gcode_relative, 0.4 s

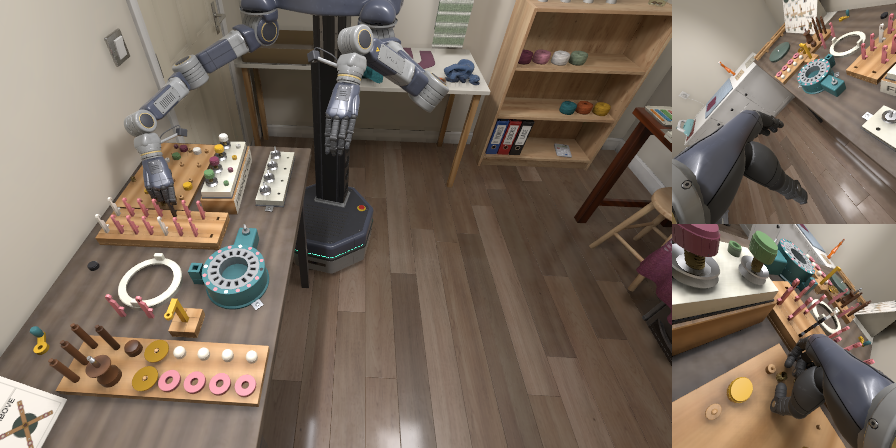R 693 -283 868, 0 0 -100, 76 65 0, 15, tips 17 25 107, 17 67 108, 6 44 74, -10 40 66, -21 39 59. L 560 204 1097, 0 0 -100, -100 0 0, 96, tips 15 12 123, 21 -106 124, 4 -106 125, -13 -107 122, -28 -104 102. Base. Camera 1361 421 1629, -67 -18 -72, -27 96 1

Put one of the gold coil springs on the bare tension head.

T1 G91 G1 X0.5 Y-0.1 Z-3.0 A0.0 B0.0 C0.0 S10.6
T1 M100 (thumb) 0.0 2.1 -0.9
T1 M100 (index) 0.7 -2.5 -1.0
